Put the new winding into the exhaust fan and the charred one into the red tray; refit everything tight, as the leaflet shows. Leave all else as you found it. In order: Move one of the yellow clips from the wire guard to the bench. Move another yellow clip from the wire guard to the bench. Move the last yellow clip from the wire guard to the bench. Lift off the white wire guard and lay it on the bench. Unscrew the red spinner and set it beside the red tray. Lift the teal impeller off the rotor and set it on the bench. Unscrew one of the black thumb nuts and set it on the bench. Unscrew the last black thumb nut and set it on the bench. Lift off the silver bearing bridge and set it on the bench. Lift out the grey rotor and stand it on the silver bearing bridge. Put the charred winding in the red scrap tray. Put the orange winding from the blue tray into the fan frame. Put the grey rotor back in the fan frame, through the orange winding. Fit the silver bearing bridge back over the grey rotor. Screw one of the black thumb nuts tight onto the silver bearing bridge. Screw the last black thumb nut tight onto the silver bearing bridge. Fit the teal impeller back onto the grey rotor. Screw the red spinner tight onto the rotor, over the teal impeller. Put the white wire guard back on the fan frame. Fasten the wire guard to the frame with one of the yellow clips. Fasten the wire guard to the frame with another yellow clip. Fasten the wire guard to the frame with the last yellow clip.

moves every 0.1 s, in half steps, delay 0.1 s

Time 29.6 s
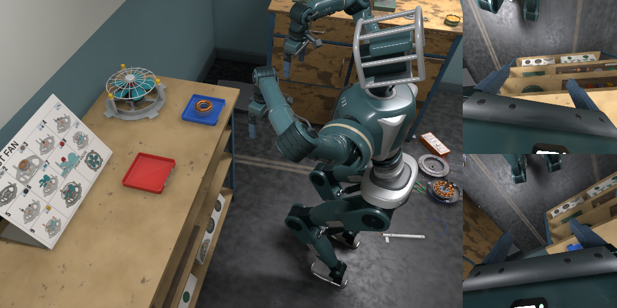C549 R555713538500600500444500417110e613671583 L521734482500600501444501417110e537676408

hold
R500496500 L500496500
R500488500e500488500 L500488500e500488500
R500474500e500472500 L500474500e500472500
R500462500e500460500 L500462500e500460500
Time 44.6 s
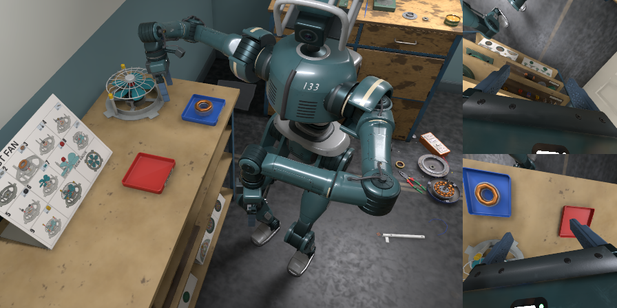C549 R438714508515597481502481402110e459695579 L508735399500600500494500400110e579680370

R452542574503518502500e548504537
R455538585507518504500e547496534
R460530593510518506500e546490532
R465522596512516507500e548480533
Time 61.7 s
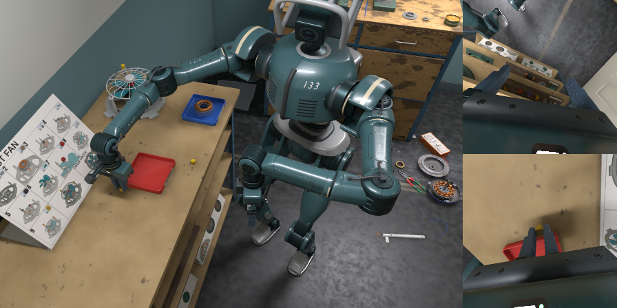C549 R402757432500600500407500537015e439696497 L508735399500600500494500400110e578679370

R503542490
R499530497
R500520500
R500512500
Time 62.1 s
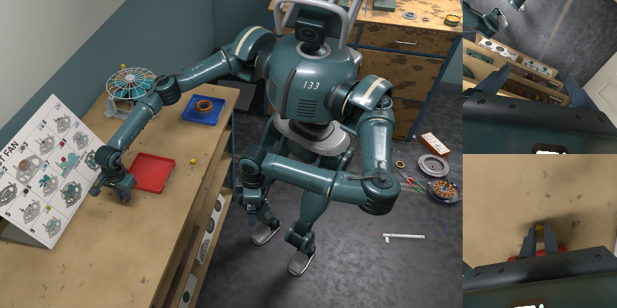C549 R403766428500600500407500537015e441700492 L508735399500600500494500400110e578679370

hold
hold
hold
R500504500500500500512
hold
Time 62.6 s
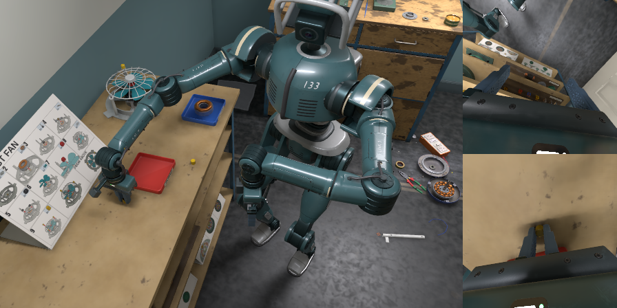C549 R402767428500600500407500537015e442700492 L508735399500600500494500400110e578679370

hold
hold
R500490500
R499474502
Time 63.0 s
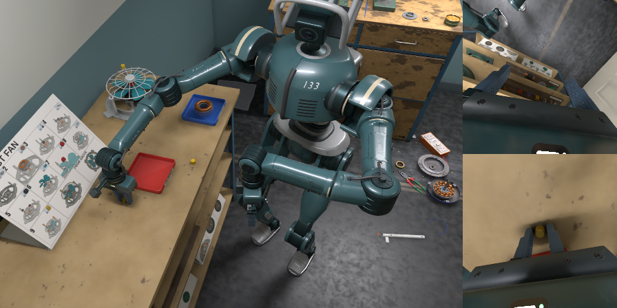C549 R402767428500600500407500537027e442700492 L508735399500600500494500400110e578679370

R499454506500496500505
R497436517500490500500
R494432538500484500500
R490442566500482500500
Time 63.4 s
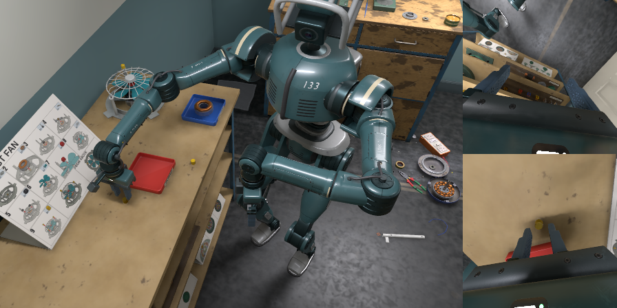C549 R402759430499600500406500534032e439697495 L508735399500600500494500400110e578679370

R486458587501482498500
R485470598501482498500
R484474599501482498500
R485476602500482500500
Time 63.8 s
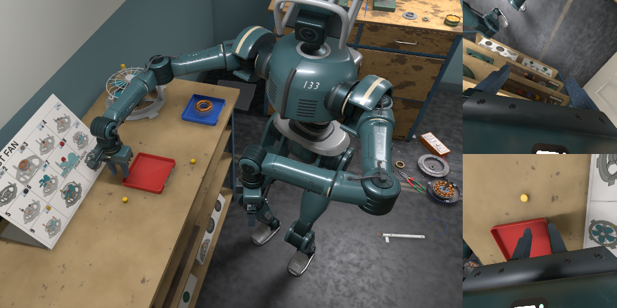C549 R400749446499600499402499521032e435692513 L508735399500600500494500400110e578679370

R483476601500482500500
R483476601501482498500
R483474601501482498500
R485474602500482500500
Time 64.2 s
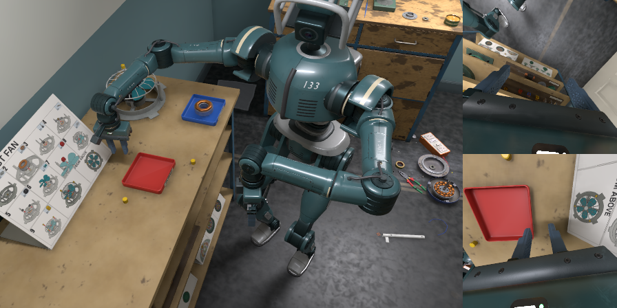C549 R396744467499600499400499508032e435690533 L508735399500600500494500400110e578679370

R485474602500482500500
R483476601501482498500
R483476601501482498500
R483476601500482500500
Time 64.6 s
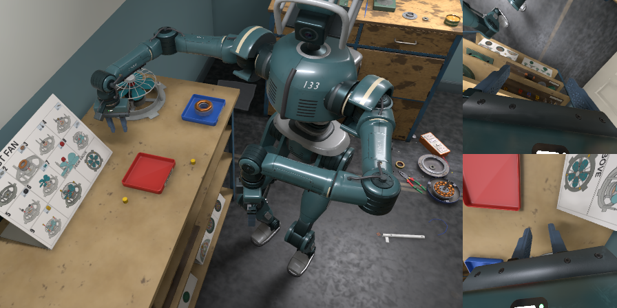C549 R393739489499600499400499495032e439687549 L508735399500600500494500400110e578679370

R485474602500484500500
R485474602500484500500
R482476603502482501500
R482478603502482501500
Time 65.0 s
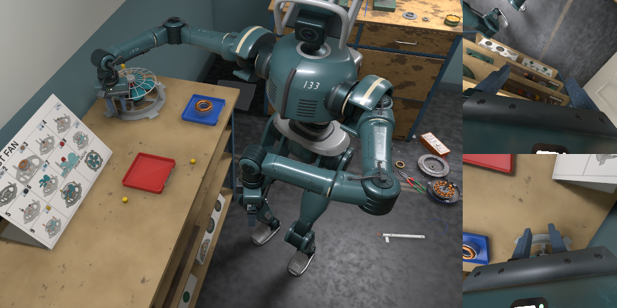C549 R390733510500600499402499483032e445685562 L508735399500600500494500400110e578679370

R484480604501482498500
R484484604501482498500
R482488603500482500500
R484490604502482501500
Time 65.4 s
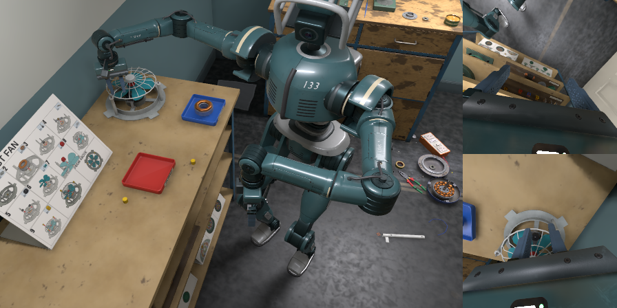C549 R386729531500600499405500470032e450684570 L508735399500600500494500400110e578679370

R484492604502482501500
R484494604502482501500
R483498606500482500500
R481500612500482500500
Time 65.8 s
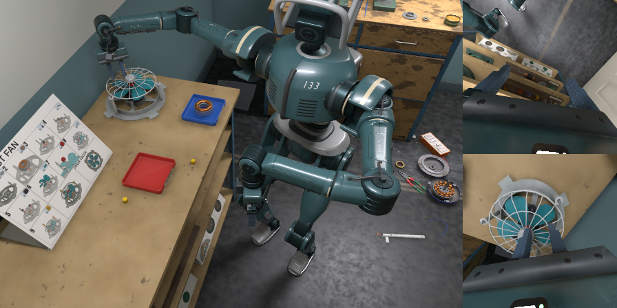C549 R383728553500600499409499458032e455683575 L508735399500600500494500400110e578679370

R482502610502482501500
R485506602502482501500
R485518589502482501500
R485534577502480501500
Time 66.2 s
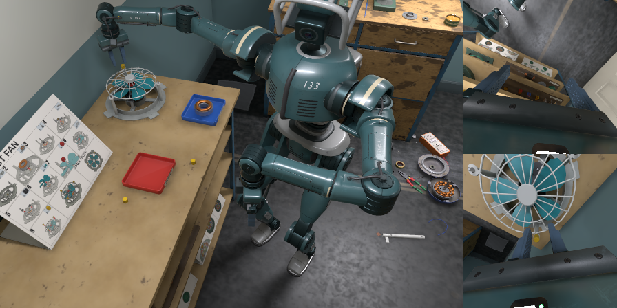C549 R380728576500600499416499446032e455682575 L508735399500600500494500400110e578679370

R489542554502484501500
R495538525
R499524506
R500510500
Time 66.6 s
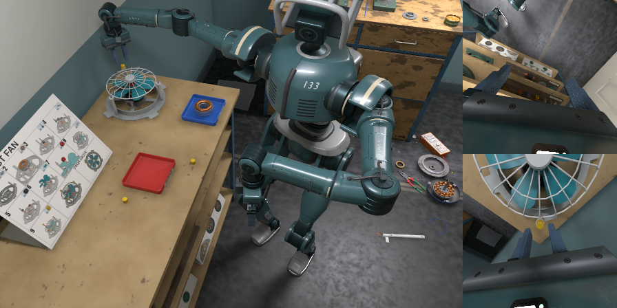C549 R378736587500600499422499438032e452684572 L508735399500600500494500400110e578679370

hold
hold
R498510499
R498520499501500498494
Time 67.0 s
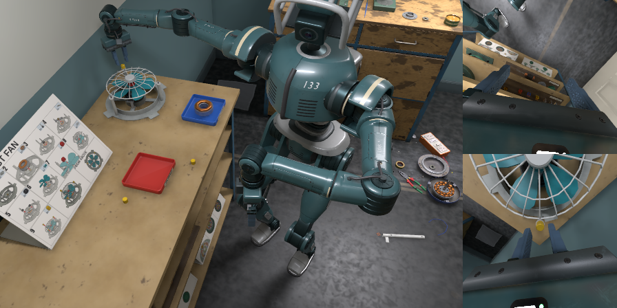C549 R378737587499600499421499438032e452684572 L508735399500600500494500400110e578679370

R498526499
R500526500
R500516500
R500506500
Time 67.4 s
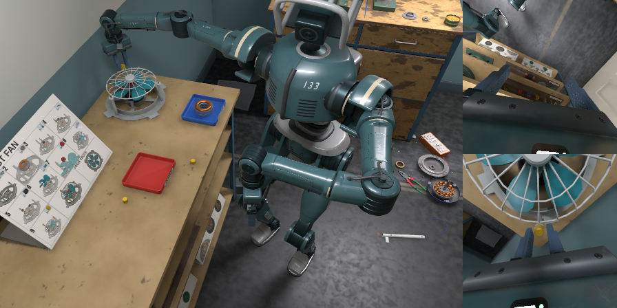C549 R378742587500600500422500438026e451684571 L508735399500600500494500400110e578679370

R500502500
hold
hold
R500500500500500500474
hold
